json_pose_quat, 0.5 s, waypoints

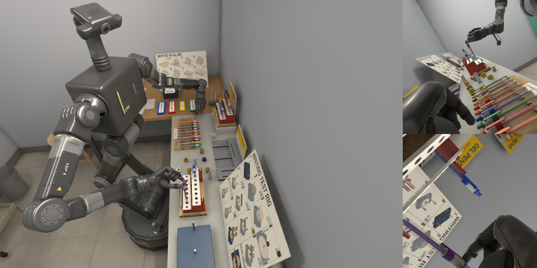R 368 -233 209, 96 -25 14, 25 97 4, 2, tips 16 34 124, 17 56 126, 7 45 63, -10 43 56, -22 42 51. L 240 417 71, -2 -55 -84, -28 81 -52, 9, tips 15 -30 124, 15 -64 126, 6 -44 74, -10 -40 66, -21 -39 60. Base. Camera 599 -689 928, -21 71 -67, 97 25 -4
{"right": {"position": [0.368, -0.233, 0.209], "rotation": [0.751, 0.097, 0.648, -0.082], "gripper": 0.002, "thumb": [0.016, 0.034, 0.124], "index": [0.017, 0.056, 0.126], "middle": [0.007, 0.045, 0.063], "ring": [-0.010, 0.043, 0.056], "little": [-0.022, 0.042, 0.051]}, "left": {"position": [0.240, 0.417, 0.071], "rotation": [0.048, 0.132, -0.949, 0.282], "gripper": 0.009, "thumb": [0.015, -0.030, 0.124], "index": [0.015, -0.064, 0.126], "middle": [0.006, -0.044, 0.074], "ring": [-0.010, -0.040, 0.066], "little": [-0.021, -0.039, 0.060]}, "base": [0.000, 0.000, 0.000]}

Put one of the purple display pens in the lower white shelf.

{"right": {"position": [0.368, -0.235, 0.203], "rotation": [0.753, 0.097, 0.646, -0.081], "gripper": 0.000, "thumb": [0.019, 0.044, 0.121], "index": [0.018, 0.046, 0.122], "ring": [-0.010, 0.043, 0.055]}, "left": {"position": [0.241, 0.417, 0.071], "rotation": [0.049, 0.128, -0.950, 0.280], "gripper": 0.008, "middle": [0.007, -0.044, 0.074]}, "base": [0.001, 0.000, -0.001]}
